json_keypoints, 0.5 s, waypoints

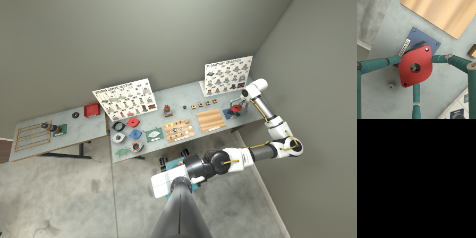R 346 -634 111, 0 0 -100, 100 -5 0, 65, tips 0 -40 199, 33 19 199, -33 19 199. Base. Camera 82 -31 1013, 34 -11 -93, -33 -94 -1
{"arm": {"points": [346.0, -633.7, 230.7, 303.9, -631.5, 110.6, 388.8, -636.0, 110.9], "thumb": [0.0, -40.1, 199.0], "index": [33.4, 19.3, 199.1], "middle": [-33.1, 19.0, 199.0]}, "base": [0.0, 0.0, 0.000]}

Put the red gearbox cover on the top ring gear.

{"arm": {"points": [346.6, -634.5, 207.2, 311.8, -632.6, 87.1, 381.9, -636.2, 87.3], "thumb": [0.0, -22.0, 196.0], "index": [14.2, 4.9, 194.1], "middle": [-13.9, 3.7, 194.0]}, "base": [0.1, 0.0, 0.000]}
